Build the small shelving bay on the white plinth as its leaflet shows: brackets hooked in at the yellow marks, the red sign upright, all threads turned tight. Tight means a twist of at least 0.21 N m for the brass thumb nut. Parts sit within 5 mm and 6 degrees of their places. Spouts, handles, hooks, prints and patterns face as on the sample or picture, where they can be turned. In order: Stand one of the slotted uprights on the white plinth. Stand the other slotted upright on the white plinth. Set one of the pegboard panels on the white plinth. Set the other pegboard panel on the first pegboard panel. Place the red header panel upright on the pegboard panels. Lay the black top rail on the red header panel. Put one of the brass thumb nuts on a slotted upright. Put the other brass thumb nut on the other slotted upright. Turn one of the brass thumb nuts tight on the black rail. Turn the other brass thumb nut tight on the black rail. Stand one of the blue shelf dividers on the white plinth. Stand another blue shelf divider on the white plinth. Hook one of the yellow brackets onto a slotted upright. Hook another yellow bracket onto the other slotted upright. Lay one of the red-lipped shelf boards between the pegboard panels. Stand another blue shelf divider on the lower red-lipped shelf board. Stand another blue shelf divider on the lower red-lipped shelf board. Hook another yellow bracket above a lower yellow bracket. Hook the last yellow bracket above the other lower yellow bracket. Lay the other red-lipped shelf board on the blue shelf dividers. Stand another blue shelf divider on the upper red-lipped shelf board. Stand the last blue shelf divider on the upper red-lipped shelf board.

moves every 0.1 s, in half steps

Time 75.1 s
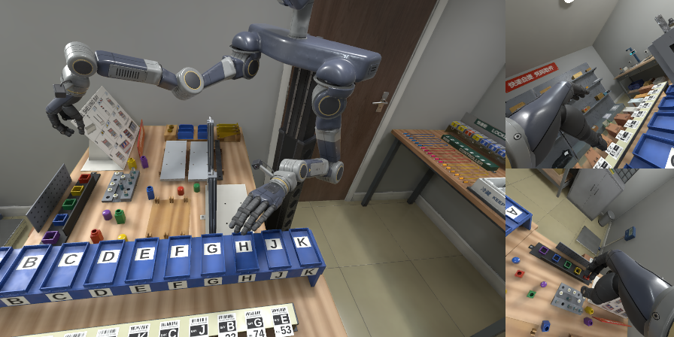C537 R370608416512599510401513490020t515529625i523564625m506564625r490540566l478539559e453576461 L508623348458567439534574557096t515512623i521394624m504394625r487393622l472396602e594642442

B548485533
B543486529
B536489525
B527492519
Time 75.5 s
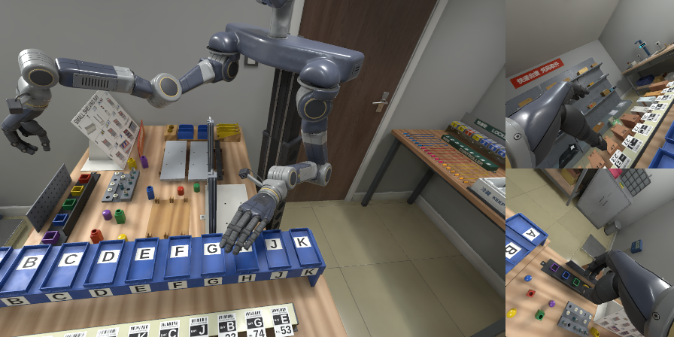C537 R360608392511599511403513482020t515529625i523564625m506564625r490540566l478539559e439577443 L503623336463567436529574560096t515512623i521394624m504394625r487393622l472396602e581642438

B518494513
B508497506
hold
hold
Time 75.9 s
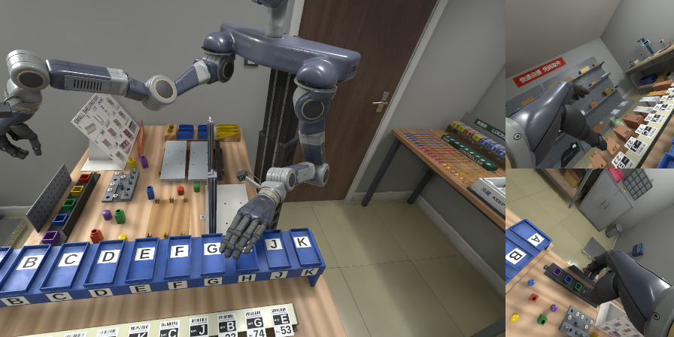C537 R360607388511599511403513480020t515529625i523564625m506564625r490540566l478539559e436577438 L504623335464567435528574561096t515512623i521394624m504394625r487393622l472396602e578642436

hold
hold
hold
hold
